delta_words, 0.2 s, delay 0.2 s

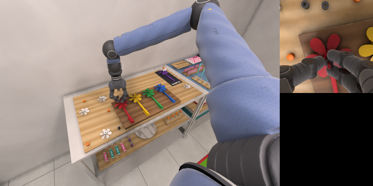R -142 574 580, 0 100 0, 96 0 27, 2, tips 0 -14 177, 15 11 178, -15 11 178. Base. Head -28 41. Camera 659, 0 66 75, 100 0 0

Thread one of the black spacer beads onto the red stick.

R down 2 near 1 tipaway 0 open 13t500495500i500508500m500507500 B500500500
